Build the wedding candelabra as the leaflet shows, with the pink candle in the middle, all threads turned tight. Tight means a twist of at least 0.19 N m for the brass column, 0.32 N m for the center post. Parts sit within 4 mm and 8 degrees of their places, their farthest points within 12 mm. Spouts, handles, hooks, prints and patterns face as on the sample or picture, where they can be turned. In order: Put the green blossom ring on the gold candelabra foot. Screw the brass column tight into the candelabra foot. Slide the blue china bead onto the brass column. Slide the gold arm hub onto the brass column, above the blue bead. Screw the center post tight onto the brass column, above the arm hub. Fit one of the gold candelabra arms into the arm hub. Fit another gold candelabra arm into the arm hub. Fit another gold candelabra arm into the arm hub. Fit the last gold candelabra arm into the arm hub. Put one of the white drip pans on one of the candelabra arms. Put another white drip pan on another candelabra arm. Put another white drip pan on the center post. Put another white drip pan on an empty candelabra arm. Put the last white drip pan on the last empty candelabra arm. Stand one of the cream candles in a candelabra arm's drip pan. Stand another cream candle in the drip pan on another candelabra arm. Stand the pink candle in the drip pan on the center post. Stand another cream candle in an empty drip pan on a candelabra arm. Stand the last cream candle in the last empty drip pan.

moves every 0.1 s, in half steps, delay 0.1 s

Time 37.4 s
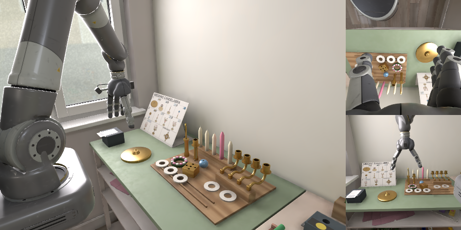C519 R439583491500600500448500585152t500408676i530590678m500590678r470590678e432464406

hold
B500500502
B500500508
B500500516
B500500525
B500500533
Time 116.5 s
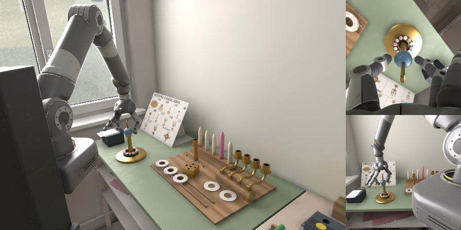C519 R430620545500600497404501527058t500458675i530623658m500540678r470624658e421484476

R500454500
R500432500
R500416500
R502410499
R508414493t500495500m500504500
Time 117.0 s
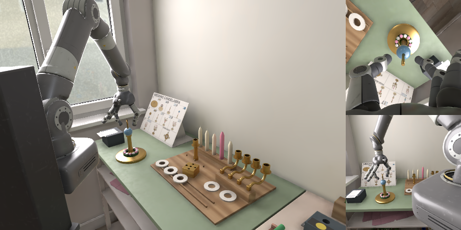C519 R430606546500600498404501527059t500458675i530623659m500540678r470624657e419478469

R539436475497504500500t500490500m500510500
R572462454498508501500
R590486442500510500500
R591504437500510500500
R588520440500508500500
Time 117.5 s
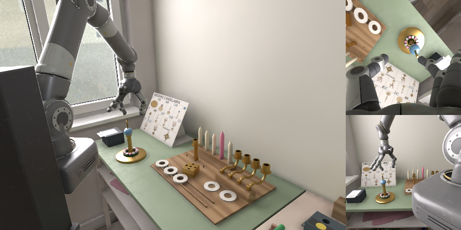C519 R444592537500600498405501531076t500450676i530623659m500549678r470624657e422470457

R588532443500508500500
R586542444500510500500
R582550445500510500500
R581554447502508499500
R578556446502508499500
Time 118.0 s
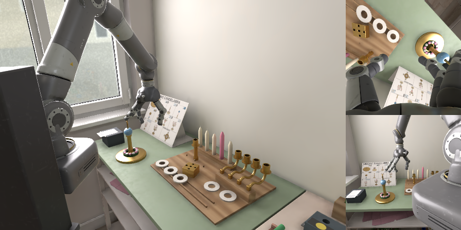C519 R467601521499600498408500539078t500449675i530623659m500550678r470624657e431471454

R578556446502508499500
R578556449502508499500
R578558449500508500500
R579558448499508498500
R579558448502508499500
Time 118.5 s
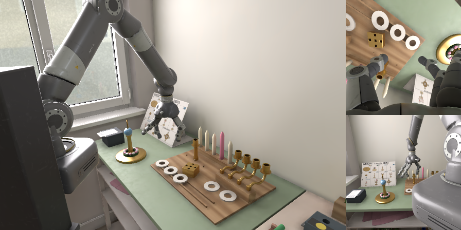C519 R489617506499600499411500546078t500449675i530623659m500550678r470624657e445477454

R575560449502508499500
R567562453502508499500
R561560461502506499500
R540548473502504499500
R521536485
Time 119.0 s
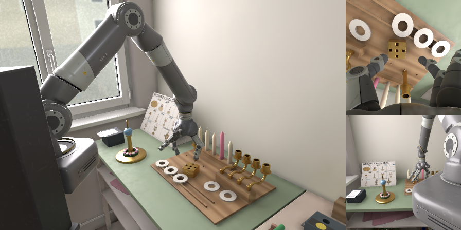C519 R509634493499600500415500553078t500449675i530623659m500550678r470624657e461488454

R506518495
hold
hold
hold
R498516501
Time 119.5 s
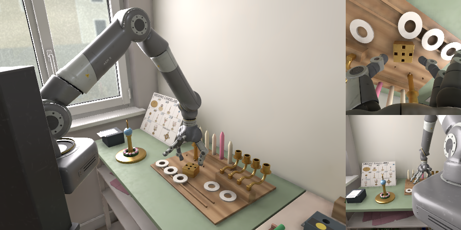C519 R512638491500600500415500553078t500449675i530623659m500550678r470624657e464491454

R498530501e506518519
R500536500e508522519
R500534500e510522512
R499530498e511520506
R500522500
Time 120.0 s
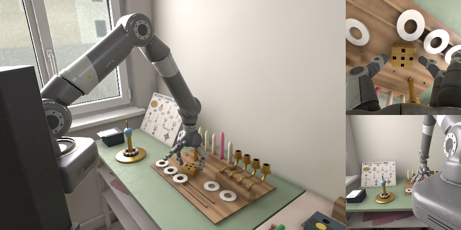C519 R512646491500600500415500553078t500449675i530623659m500550678r470624657e466496457

R500512500
hold
hold
Rt500505500i500502498m500495500
hold
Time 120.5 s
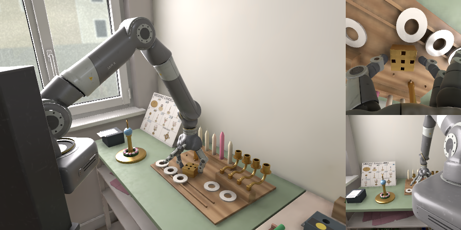C519 R512649492500600500415500553078t500449675i530623659m500549678r470624657e467498458

Rt500505500m500495500
Rt500505500m500495500
Rt500505500m500495500
Rt500505500m500495500
Rt500505500m500495500
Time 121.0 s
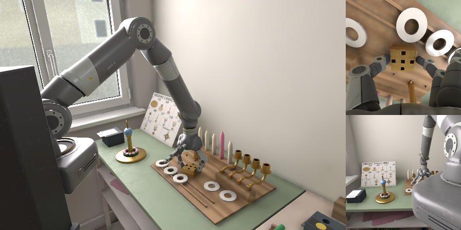C519 R512649492500600500415500553062t500456676i530622660m500542678r470624657e467498458

Rt500505500m500495500
Rt500499500m500499500
Rt500507499i500501499m500488498r500497502
Rt500515497i500498502m500476494r500493506
Rt500522494i500494505m500467489r500492506
Ri500492506r500492506
Rt500523494i500492506m500467489r500492506
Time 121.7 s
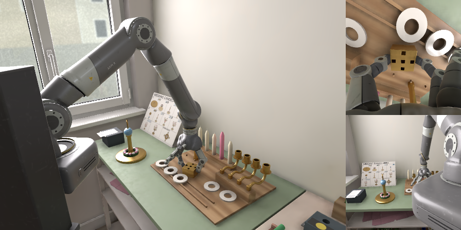C519 R512649492500600500415500553054t500459675i530618663m500537678r470617663e467498458

Ri500493505r500492505
Ri500493505r500492505
Ri500494504r500492505
R500490500r500492505
R500472500i500499501r500492505
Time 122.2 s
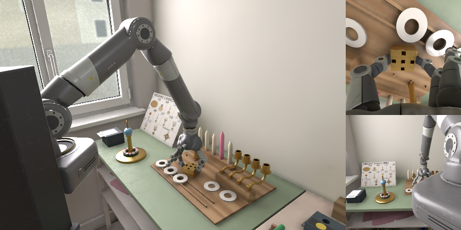C519 R512649491500600500415500553054t500460675i530607671m500537678r470605671e467498458

R490450506500502500500i500499501r500492504
R470430518500506500500
R455420531499508498500i500501499r500496501
R443420538500508500500
R437422543498510501500
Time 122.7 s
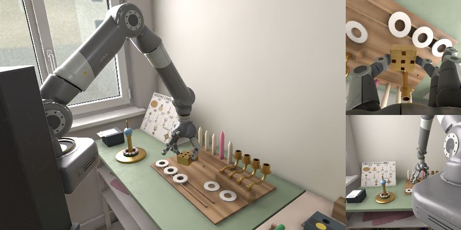C519 R505633496501600500418501557054t500460675i530604673m500537678r470595676e458488456

R434424543498510501500
R433424545498510501500
R433424545500510500500
R434426546500510500500
R431430546500512503500
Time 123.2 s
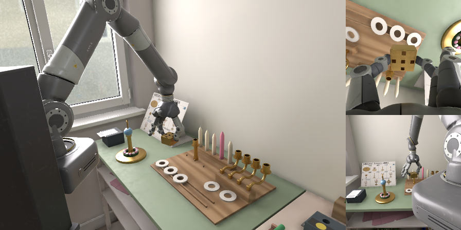C519 R486612508501600500424500565054t500460675i530602674m500537678r470595676e441475455

R428434548500512503500
R425440551498512501500
R422446554500512500500
R419454556500512500500
R416462556498514501500
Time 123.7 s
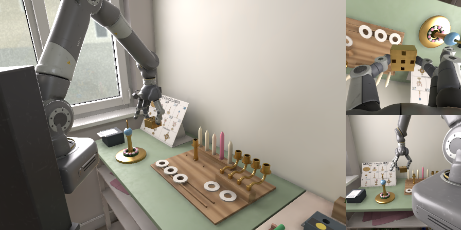C519 R466596522500600500432500573054t500460675i530602674m500537678r470595676e427469453

R415468557500514503500
R412474560501514502500
R412478560500514500500
R413486559500512500500
R419496553501512502500
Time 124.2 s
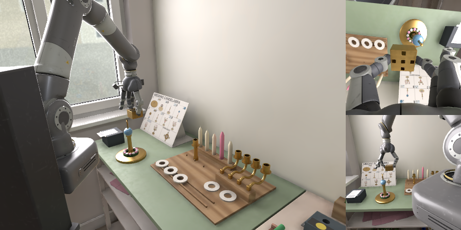C519 R441589539500600499443500582054t500460675i530602674m500537678r470595676e417469457

R439508539501510502500
R470520520
R492522507
R500510500
R499500498
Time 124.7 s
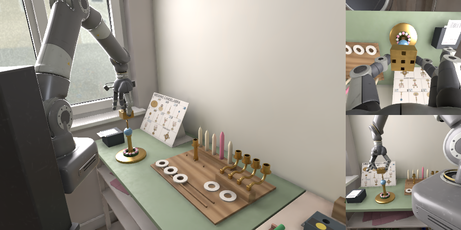C519 R431593546499600500447500585054t500460675i530602674m500537678r470595676e413472463

R499498498
hold
hold
hold
R502506499
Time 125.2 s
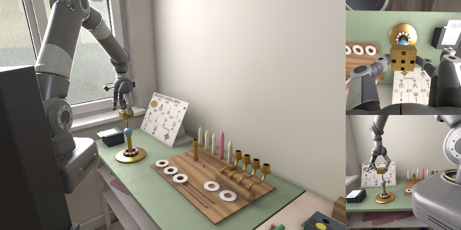C519 R430593546499600500447500585054t500460675i530602674m500537678r470595676e413472463

R500514497503500500500
R500516497
R500510500
R500508500
R500508500
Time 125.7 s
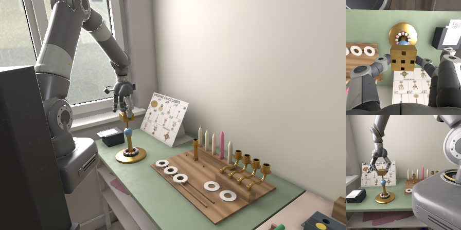C519 R431596546499600501447499585054t500460675i530602674m500537678r470595676e414473464

hold
hold
hold
hold
R500514500
R500532500
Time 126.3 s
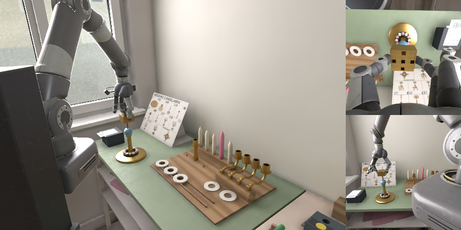C519 R431598546499600501447499585054t500460675i530602674m500537678r470595676e414473465

R500542500e494516521
R500540500e494514521
R500528497e500510513
R502520499t500517496i500504497m500475493e504506507
Rt500506499i500502499m500491498
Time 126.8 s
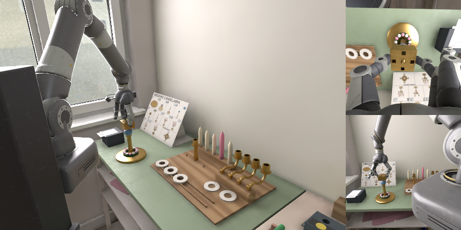C519 R431608546499600501447499585054t500460675i530602674m500537678r470595676e414477470

Rt500499500i500501500m500501500
Rt500498500m500502500
Rt500497500m500502500
Rt500496500i500499500m500503500
Rt500492500i500511493m500508500r500513493
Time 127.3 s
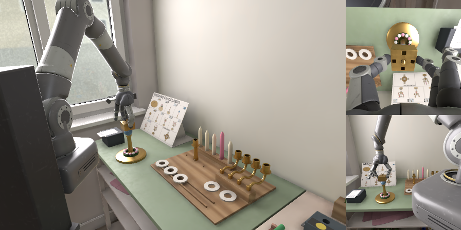C519 R431609546499600501447499585060t500457675i530602674m500540678r470595676e414477470

Rt500495500i500514490m500506500r500520489
Ri500513491r500518490
Ri500510492r500516489
Ri500510492r500511492
Rr500508494
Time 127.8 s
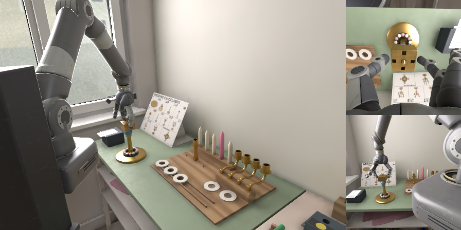C519 R431609546499600501447498585071t500452675i530617664m500546678r470616664e414477470

Rr500504497
Ri500502498
hold
R500498500
R500480500i500502498
R502458499
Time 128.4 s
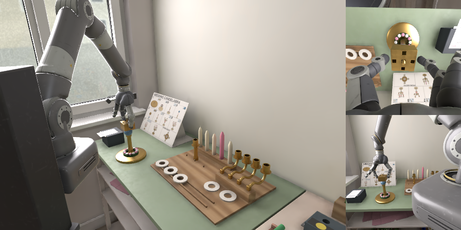C519 R431609546499600501447499585071t500452675i530623659m500546678r470624657e414477470

R509438498i500503497
R522434495499502498500t500504500i500502498m500496500
R555458487499504498500t500512500m500488500
R585492480500506500500t500505500i500502498m500492499
R603514475498506501500i500503497m500498500
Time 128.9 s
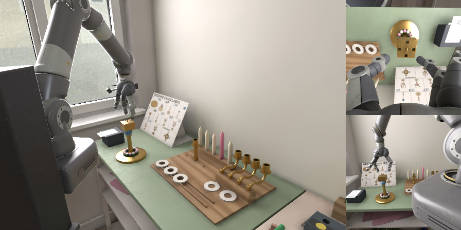C519 R436595544500600501448499586063t500456675i530622660m500542678r470624657e415472463

R603522475498506501500t500504500i500503497m500496500
R598524476500506500500
R598524476499508498500
R600526475499508498500t500505499i500503497m500492498
R601526476502506499500t500513497i500499500m500480495r500496503
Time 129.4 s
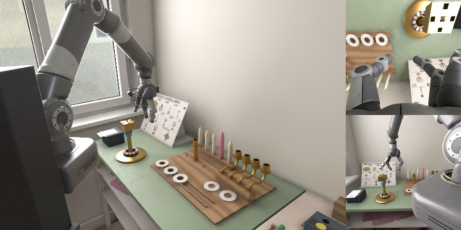C519 R464600538499600500454499589050t500462676i530621660m500535678r470624657e426476465

R600524475502506499500t500503500i500504497m500496500r500500499
R598524476499506498500t500498501m500508502
R598524476499506498500i500505496m500512503
R598526476500506500500i500505496r500502499
R598526476502506499500r500500501
